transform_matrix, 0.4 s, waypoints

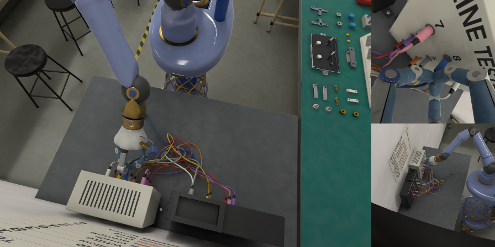R 640 -19 166, 68 -3 -73, 33 -88 34, 0, tips 0 -7 133, 6 4 131, -6 7 134. Base. Camera 727 165 809, -39 -7 -92, -22 98 2
matrix: 0.652 0.330 0.682 0.640 0.475 -0.880 -0.028 -0.019 0.591 0.342 -0.731 0.166; gripper: 0.000; thumb: 0.000 -0.007 0.133; index: 0.006 0.004 0.131; middle: -0.006 0.007 0.134
base: 0.000 0.000 0.000

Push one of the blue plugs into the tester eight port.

matrix: 0.595 0.307 0.743 0.653 0.480 -0.877 -0.021 -0.018 0.645 0.369 -0.669 0.168; thumb: 0.000 0.006 0.123; index: -0.006 -0.004 0.120; middle: 0.010 -0.005 0.118
